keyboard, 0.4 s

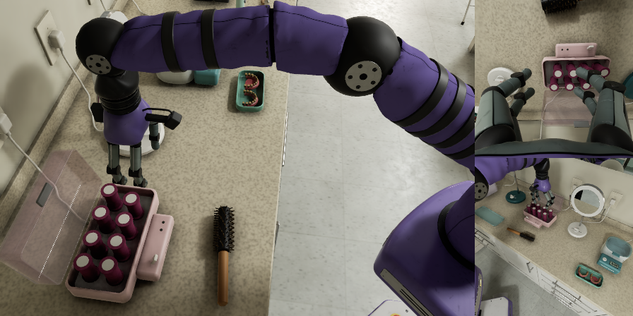R -174 599 459, 0 100 1, -14 1 -99, 69, tips 19 -42 147, 18 43 147, -18 42 147, -18 -43 147. Camera 806, 1 79 61, 100 -1 0

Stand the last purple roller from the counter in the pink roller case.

> d4 r1
